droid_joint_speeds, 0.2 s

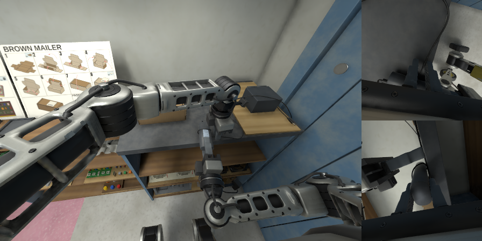R joints 25 38 -92 123 -66 -98 -171, 368 -136 841, 99 -14 0, 0 5 -100, 30. L joints 82 -21 -96 54 -93 78 -15, 409 -194 833, 0 -10 -100, -100 0 0, 15. Torso joints 360. Base. Camera 120 -10 1235, 69 -9 -72, -13 -99 0

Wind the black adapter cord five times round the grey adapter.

[0.20, 0.39, -0.17, 0.28, 0.05, 0.45, 0.23, 1.00, 0.00, 0.00, 0.00, 0.00, 0.00, 0.00, 0.00, 0.87, 0.000, 0.000, 0.000, 0.00]
